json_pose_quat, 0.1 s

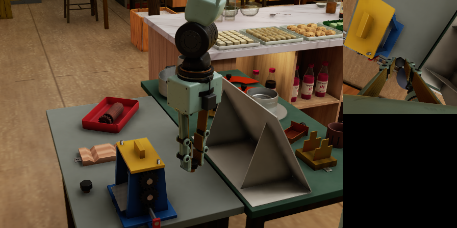R 412 -348 150, 0 0 -100, -93 -37 0, 34. Base. Camera 811 558 756, -31 -85 -43, -94 34 1
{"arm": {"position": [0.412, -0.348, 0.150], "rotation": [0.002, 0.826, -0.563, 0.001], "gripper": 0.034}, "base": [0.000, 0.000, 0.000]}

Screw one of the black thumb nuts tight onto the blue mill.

{"arm": {"position": [0.435, -0.345, 0.199], "rotation": [0.001, 0.826, -0.563, -0.002], "gripper": 0.021}}
